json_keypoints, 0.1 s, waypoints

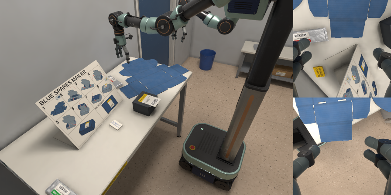R 464 -174 232, 3 22 -97, 91 -42 -7, 70, tips 0 -44 144, 12 43 145, -12 43 145. L 638 257 234, -7 5 -100, -91 40 8, 100, tips 0 59 145, 12 -58 146, -12 -58 146. Base. Camera -63 1007 750, 45 -62 -64, -83 -55 -6
{"right": {"points": [461.0, -200.5, 348.9, 423.6, -155.0, 235.1, 505.0, -192.4, 228.8], "thumb": [0.0, -44.1, 144.2], "index": [11.5, 42.8, 145.0], "middle": [-11.5, 42.8, 145.0]}, "left": {"points": [646.0, 251.3, 353.4, 582.8, 281.6, 239.0, 692.5, 233.3, 228.8], "thumb": [0.0, 59.3, 145.4], "index": [11.5, -58.1, 146.4], "middle": [-11.5, -58.1, 146.4]}, "base": [0.0, 0.0, 0.000]}

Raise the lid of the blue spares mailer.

{"right": {"points": [459.8, -198.9, 349.3, 422.9, -154.2, 235.1, 504.7, -190.5, 229.6], "thumb": [0.0, -44.2, 144.2], "index": [11.5, 43.2, 145.0], "middle": [-11.5, 43.2, 145.0]}, "left": {"points": [644.8, 253.6, 353.3, 581.9, 282.8, 238.6, 691.5, 235.9, 228.8], "thumb": [0.0, 59.5, 145.4], "index": [11.5, -58.1, 146.2], "middle": [-11.5, -58.1, 146.2]}, "base": [13.2, -22.7, 0.019]}
